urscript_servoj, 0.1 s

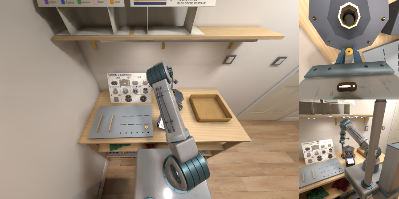R joints -22 55 -36 79 35 57 86, 670 9 156, -1 0 -100, -96 30 1, 24. Torso joints 603. Base. Head -1 49. Camera 2 148 811, 66 -1 -75, -1 -100 0
servoj([-0.3834, 0.9666, -0.6281, 1.3762, 0.6096, 1.0027, 1.5003])
rq_move(200)
set_torso([0.603])
set_base([0.000, 0.000, 0.0000])
set_head([-0.0101, 0.8501])

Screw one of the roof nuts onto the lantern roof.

servoj([-0.4445, 0.9918, -0.7278, 1.3815, 0.7061, 1.0328, 1.9578])
rq_move(223)
set_head([-0.0101, 0.8486])
